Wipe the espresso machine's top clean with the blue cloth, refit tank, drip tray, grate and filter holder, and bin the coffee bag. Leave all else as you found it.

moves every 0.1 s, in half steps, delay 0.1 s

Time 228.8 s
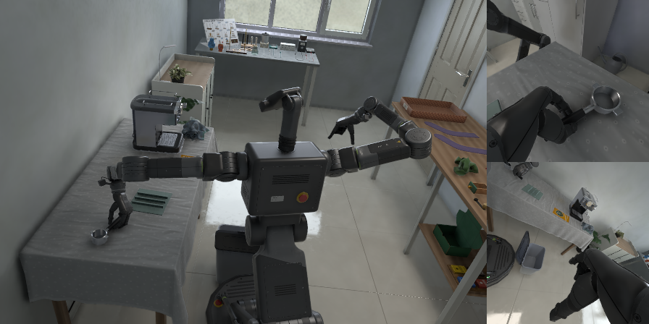C532 R635696641502600500408502539069t515488623i515601625m506543574r490540566l479539559e684653563 L385775549461587469414477545015t516470624i519440625m506441623r490458557l478459551e419686528

hold
Li497520491m498517491r500499500
hold
hold
hold
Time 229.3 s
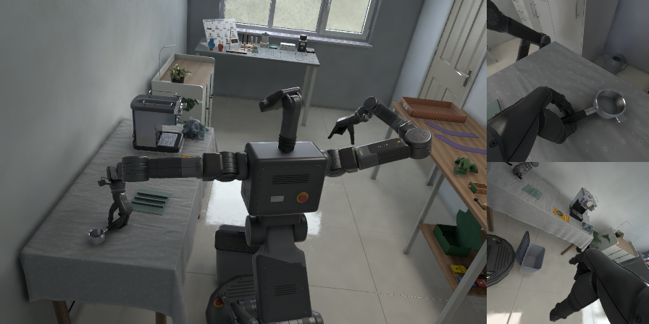C532 R635696641502600500408502539069t515488623i515601625m506543574r490540566l479539559e684653563 L385775548461587469414477545015t515470624i523440625m508440624r490457556l478458551e419686528

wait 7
Lt502458478m497518491r500503504
Lr500502507
Lr500501507
Lr500502507
hold
Lr500503504
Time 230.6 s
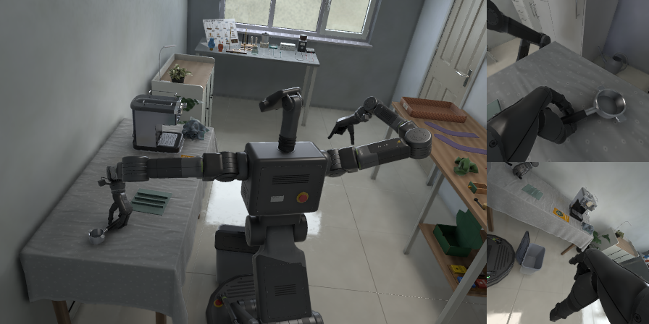C532 R635696641502600500408502539069t515488623i515601625m506543574r490540566l479539559e684653563 L385775548461587469414477545015t515470624i523440625m509440624r490461565l478458551e419686528

Lr500503504
hold
hold
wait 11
L499484502
L499466502
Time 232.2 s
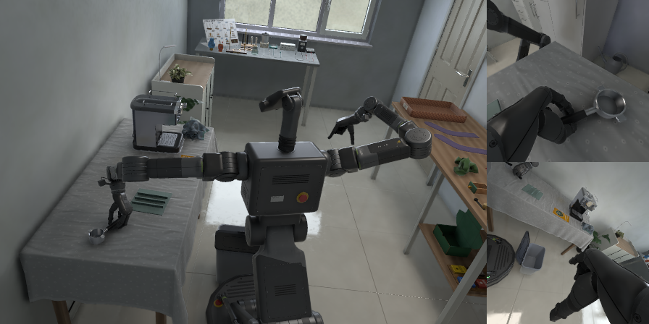C532 R635696641502600500408502539069t515488623i515601625m506543574r490540566l479539559e684653563 L385775549461587469414477545015t515470624i523440625m509440624r490465570l478458551e419686527

L500446500
L506432502
L525430513498492499500
L550436526498480499500
L574456538497472501500r501502505
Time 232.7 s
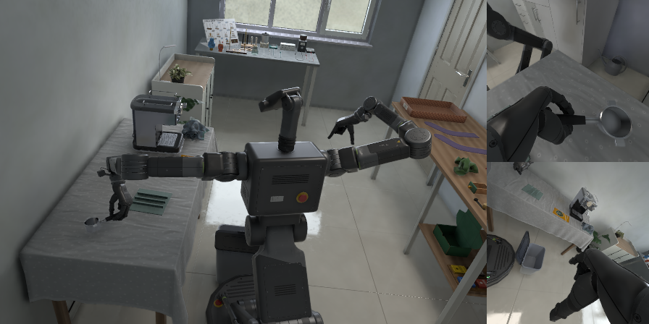C532 R635696641502600500408502539069t515488623i515601625m506543574r490540566l479539559e684653563 L389760550463587468412478541013t506468623i523442624m510437624r490465570l478458551e420679522

L590478546497466501500
L600490549496462501500t512460480r500502505
L600490549496460501500i498517492r500502505
L599490551498460499500t513461480r500502504
L598492553498462499500i497516492r500502504
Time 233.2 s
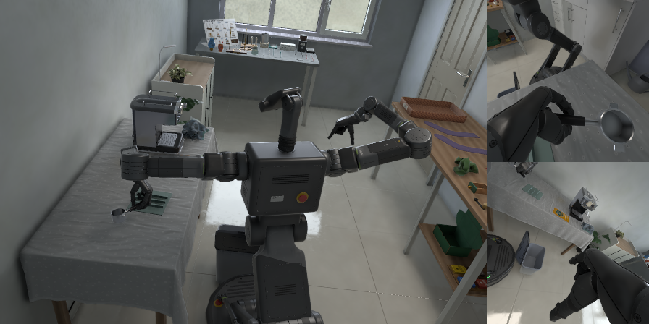C532 R635696641502600500408502539069t515488623i515601625m506543574r490540566l479539559e684653563 L413755562475586455403478512012t505468623i524443624m510437625r491468578l478458550e420680523

L598492555496462499500
L595490556496460499500
L594490560498460499500
L591490561498462499500
L592492565498462499500
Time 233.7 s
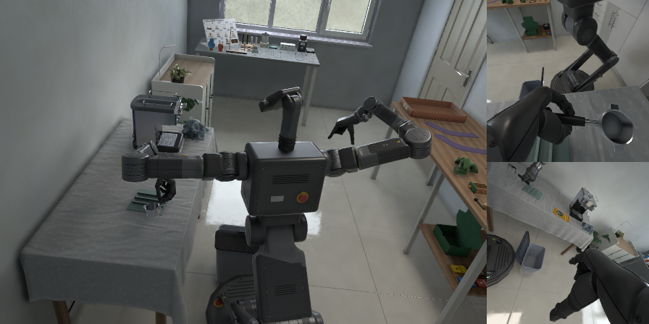C532 R635696641502600500408502539069t515488623i515601625m506543574r490540566l479539559e684653563 L439753576492585448405478478012t505468622i524444624m510437625r491470580l478458550e419685528

L587492566498462499500
L587490566499462497500
L583490566499460497500
L582490568499460497500e498526535
L582490570499460497500e501524547
